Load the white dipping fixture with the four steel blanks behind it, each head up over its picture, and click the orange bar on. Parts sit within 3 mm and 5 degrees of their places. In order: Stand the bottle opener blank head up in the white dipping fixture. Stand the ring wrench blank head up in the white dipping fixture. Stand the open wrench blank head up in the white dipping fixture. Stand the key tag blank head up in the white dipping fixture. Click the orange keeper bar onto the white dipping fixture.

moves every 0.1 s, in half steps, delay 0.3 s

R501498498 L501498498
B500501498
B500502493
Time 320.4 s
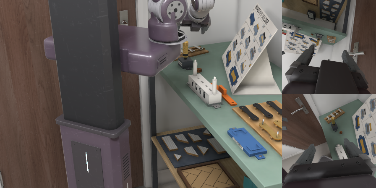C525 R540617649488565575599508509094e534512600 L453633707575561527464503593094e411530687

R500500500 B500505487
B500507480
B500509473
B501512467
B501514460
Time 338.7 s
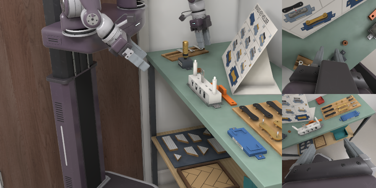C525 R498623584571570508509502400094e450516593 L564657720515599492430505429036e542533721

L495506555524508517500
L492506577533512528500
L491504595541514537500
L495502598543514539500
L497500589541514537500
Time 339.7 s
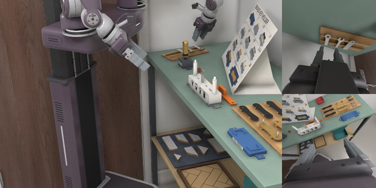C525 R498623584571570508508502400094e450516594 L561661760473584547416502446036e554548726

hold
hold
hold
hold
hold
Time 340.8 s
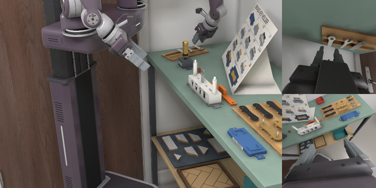C525 R498623584571570508508502400094e450516594 L561666765467577555414500449036e557557726

L499520498
L498514499
L498508499
L498502499
L498500499
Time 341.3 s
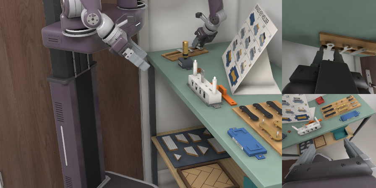C525 R498623584571570508508502400094e450516594 L561672764467577555414499449036e558562726

hold
L498498499501500498464
hold
L498498499500500500500
hold
hold
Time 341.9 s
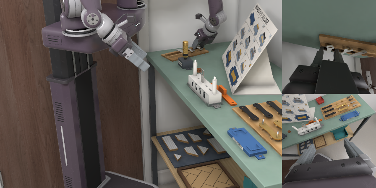C525 R498623584571570508508502400094e450516594 L561673764468577555414500449034e559564726

hold
L498474491500498500500
L498452479497496497500
L498450456493492496500
L498458435491486495500
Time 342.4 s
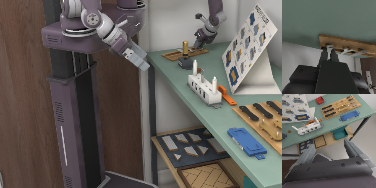C525 R498624584571570508508502400094e450516594 L561671764468577555414500449013e558562725

L500462415487482494500
L500466400483480493500
L499470394484478491500
L497470393484476491500
L494470392481476493500
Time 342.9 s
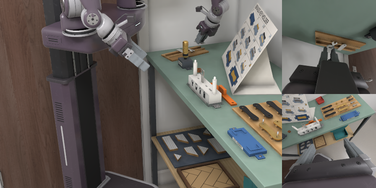C525 R498624584571570508508502400094e450516594 L562661747467583545420500440013e557550718

L494470392481478493500
L494470392481478493500
L492470391481476493500
L492470391481476493500
L489468393481476493500
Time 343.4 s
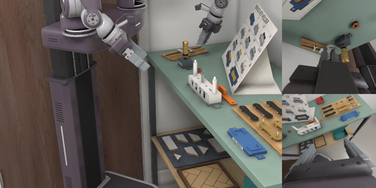C525 R498624584571571508508502400094e450516594 L561653718467591525433496426013e553539704

L489468393479476492500
L489468393479476492500
L489470393479474492500
L487470392481474493500
L485472394482474489500
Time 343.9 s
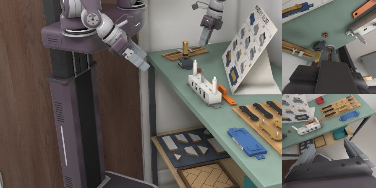C525 R498624584571570508508502400094e450516594 L559645688471596503450487414013e546529693

L483476393483474487500
L478480396486472483500
L474486397489470480500
L471498400493470473500
L470510410499470468500
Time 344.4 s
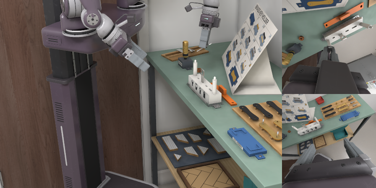C525 R498624584571570508508502400094e450516594 L555638658483597483470478407013e536522683

L475514436503476468500
L481514463506484471500
L482518476508486473500
L483520479508486471500
L489522474511484462500
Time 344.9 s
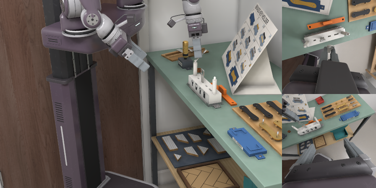C525 R498624583571570508508502400094e450516594 L548640635514597480488482402013e522520666

L496524472512480451500
L501524475511476447500
L504522485512472449500
L507520496512470458500
L511520505510470465500
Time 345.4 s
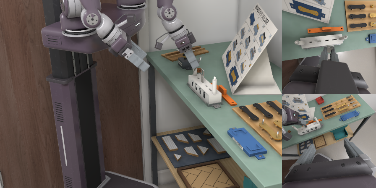C525 R497624584571570508508502400094e450516594 L545647628550586495501493400013e509529651

L521524514507476477500
L530530517504484487500
L535530514500492492500
L532524511
L519514507
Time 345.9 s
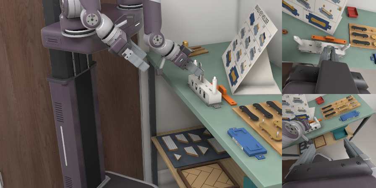C525 R497624584571570508508502400094e450516594 L550654628573565520527499404013e502551634

hold
L497498503500500500500
hold
hold
hold
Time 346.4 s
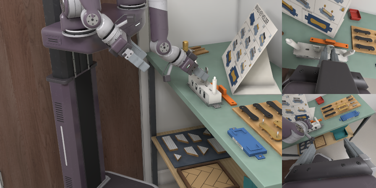C525 R498624583571570508508502400094e450516594 L554658629574564520528498404013e506555634

hold
L501498504
L500498506
hold
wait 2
L499502502
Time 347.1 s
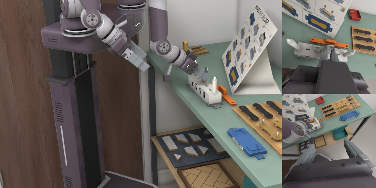C525 R497624583571570508508502400094e450516594 L554658630574564520528498404013e506554634

L501506502
L501508502502500501500
L499508504
L499508502
L499506502
L499506504
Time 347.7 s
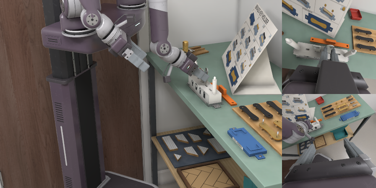C525 R497624583571570508508502400094e450516594 L555660630574564521528499404013e506556634

L499508504
L499510502
L499510502
L499510504
L499508504
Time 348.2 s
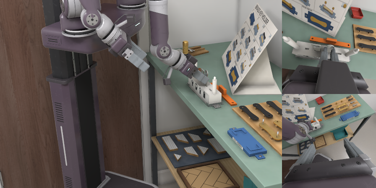C525 R497624583571570508508502400094e450516594 L555662630574564521528499404013e506558633

L499504502
hold
hold
L499498504500500500511
hold
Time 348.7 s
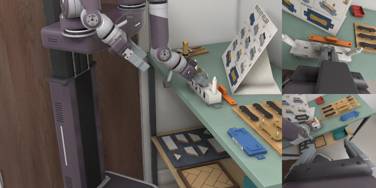C525 R497624583571570508508502400094e450516594 L555664630574564521528499404013e506561633

hold
hold
L498498501
L482488499
L461472497499504502500
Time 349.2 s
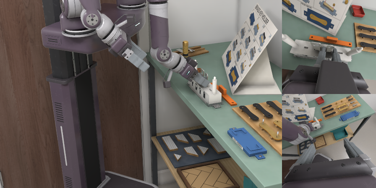C525 R497624583571570508508502400094e450516594 L555664630574564521528499404024e506561633

L457456506499510504500
L463442521498516508512
L480432540498522514500
L495428559501530519500
L510438574502534523500
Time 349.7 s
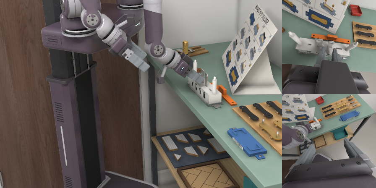C525 R497624583571570508509502400094e450516594 L548659629574565518524499403024e501554633

L520450583501536525500
L527462587499536525500
L530474590500534523500e553448628
L532484592498534520500
L532494592497534516500
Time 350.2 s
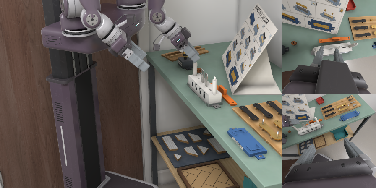C525 R497624584571570508509502400094e450516593 L548642645563578497495500400036e508529654

L530502592498532514500
L527508593501532513500
L524514596505528512500
L521520600507524510500
L515526600512522510500
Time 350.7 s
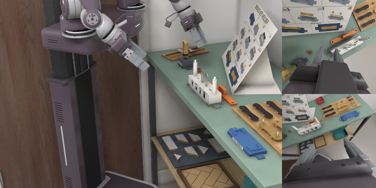C525 R497623584571570508509502400094e450516594 L557639670544587478463495407036e521520687

L510530603518520511500
L506534604523520515500
L502534601527518516500
L500524579525514514500
L500514552519510512500
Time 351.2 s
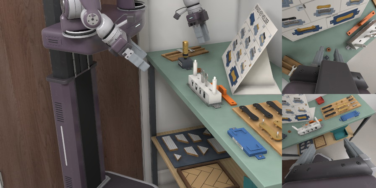C525 R498623584571570508509502400094e450516594 L562645699528593478443498418036e533523710

L498510537518506511500
L498510535516506511500
L498510537516506511500
L497510539516506511500
L495510540517506513500
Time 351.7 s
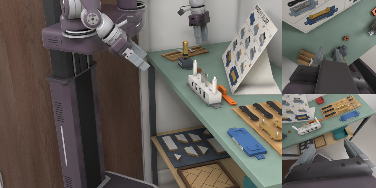C525 R498623584571570508508502400094e450516594 L562652719514599494433505426036e540527718

Re502498494 L491508539518506516500e515514500
L493506540518508516500
L489508538518508518500
L486506548524508524500
L478510562534510533500
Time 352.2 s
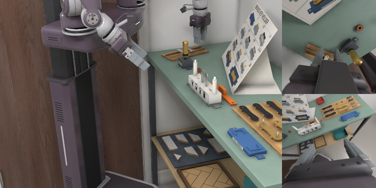C525 R498623584571570508509502400094e450516593 L561655730502600510428508431036e545530720

L471508571539514536500
L469506572541516539500
L473510565538514534500
L478516554533514528500
L483524539526510520500
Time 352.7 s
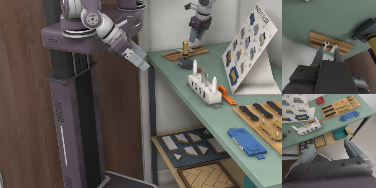C525 R498623584571570508508502400094e450516594 L555658747476589539419504441036e552542720

L487532523516506511500
L493530510507504504500
hold
hold
hold
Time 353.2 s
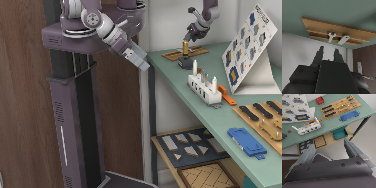C525 R498623584571570508508502400094e450516594 L550664758464572559414500448036e557555720

hold
L498500499
L498502499
L498510499
L499518498502500501500
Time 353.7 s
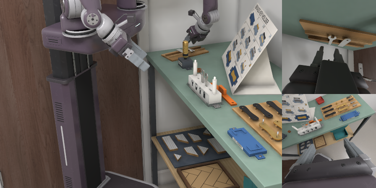C525 R498624584571570508508502400094e450516594 L550665759464571560414500449036e558557720

L499520498
L499520498
L498516499
L498512499
L498508499
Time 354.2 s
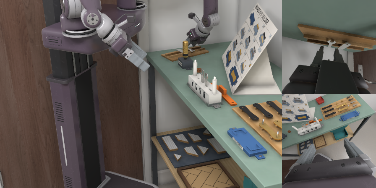C525 R498623584571570508508502400094e450516594 L550669758464570561414500449036e559561720

L498506499
hold
hold
L498498499500500500464
hold
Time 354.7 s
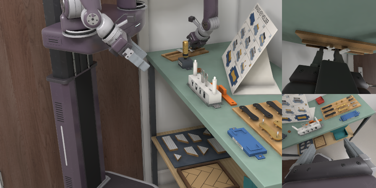C525 R498623584571570508508502400094e450516594 L550673758464571561414500449036e560564720

hold
hold
hold
hold
hold
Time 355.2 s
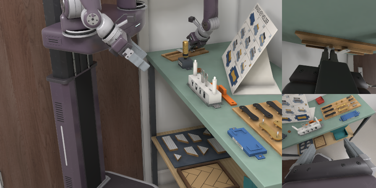C525 R498623584571570508508502400094e450516594 L550673758464570561414500449009e560565720

hold
L496498499
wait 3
L496474493498500499500
L493450488496496499500
L486438477495492496500
L479436465493488496500
L473432450491482495500
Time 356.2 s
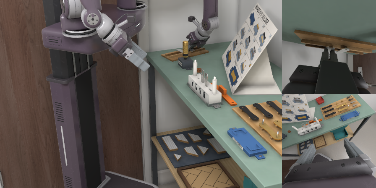C525 R498624584571571508508502400094e450516594 L550671757464571561414500449009e560562720

L468428439487478494500
L466428430486474492500
L463432425485474494500
L461438420485472494500
L462444414483472493500
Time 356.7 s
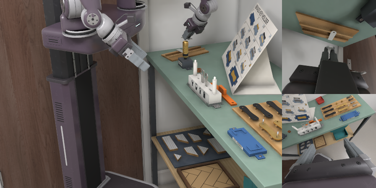C525 R498624584571570508508502400094e450516594 L544653746461577550421500439009e553541715

L464450408483470495500
L468458403481470494500
L474466397479470492500
L479472394479470492500
L485478392479470492500
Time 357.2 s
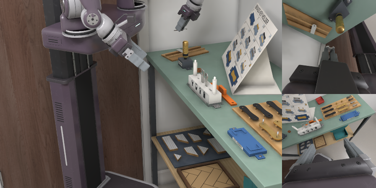C525 R498624584571570508508502400094e450516594 L535637724458586529438496422009e539522706

L490482389480468490500
Re501500498 L496486391481468488500e460484472
L501490390481468486500
L505498389484466483500
L510508393490466478500
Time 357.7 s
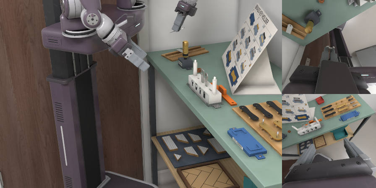C525 R498624584571570508508502400094e450516594 L530630694462592502460486409009e527513697

L512524401498466470500
L514538415507464462500
L516546432513466456500
L518548445514470452500
L520542458515474448500
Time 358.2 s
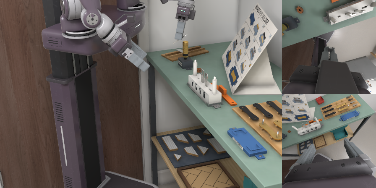C525 R498624584571571508508502400094e450516594 L532633662487598485488484402009e519512680

L523538465514478444500
L523534471512480443500
L523530479512480445500
L520524489511480449500
L516522496508480457500
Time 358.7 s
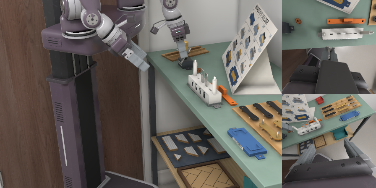C525 R497624584571570508508502400094e450516594 L537646649535594501510497401009e510526654

L521526506507484469500
L532530511504490480500
L536530512501496488500
L533526514
L518514509
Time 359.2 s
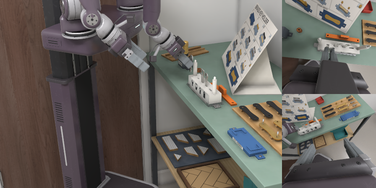C525 R497624583571570508508502400094e450516594 L542653646565575516526499403009e503541639

L505504504
hold
hold
hold
hold
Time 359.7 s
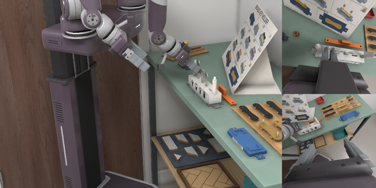C525 R498624584571570508508502400094e450516593 L549658648568571518528498404009e509549638

hold
L501498504
hold
hold
hold
L499502504500498500500
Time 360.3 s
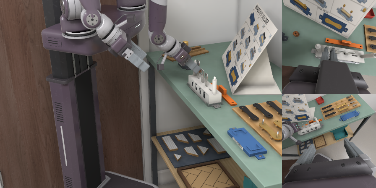C525 R497624584571570508508502400094e450516593 L549658648568571518528498404009e509549638

L499506504502498501500
L501510504
L501510504
L499508502
L499506502
L499506502
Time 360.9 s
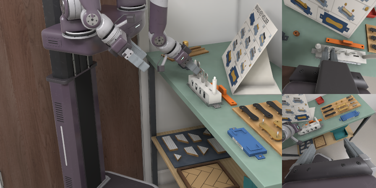C525 R497624584571570508508502400094e450516593 L549660649568571519529499404009e509550637

L499506502
L499508504
L499510504
L499510502
L498510501
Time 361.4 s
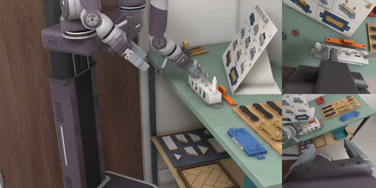C525 R497624584571570508508502400094e450516593 L549663649568571519528499404009e510553636

L498506501
hold
L499500504
hold
L499500504502498501512
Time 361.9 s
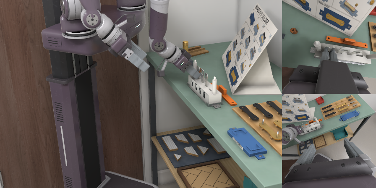C525 R497624584571570508508502400094e450516593 L549665649568571519528499404009e510555636

hold
L499498502500500500500
L484490497498502501500
L460478493498502506519
L450468492495506517500
L451462498493512533500
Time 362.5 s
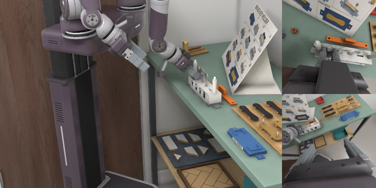C525 R497624584571570508508502400094e450516593 L549665649568571520529500404021e510556636

L457460504489518545500
L464460510485520552500
L466456515483520558500
L466450517483522560500
L464446523483522558500
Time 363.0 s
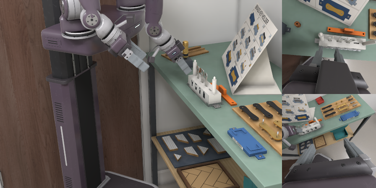C525 R497624584571570508509502400094e450516593 L536656647547588508518499402040e509534648

L465446534486524556500
L467450555488528555500
L470456577491534552500
L473466594495536546500
L480478607501536540500
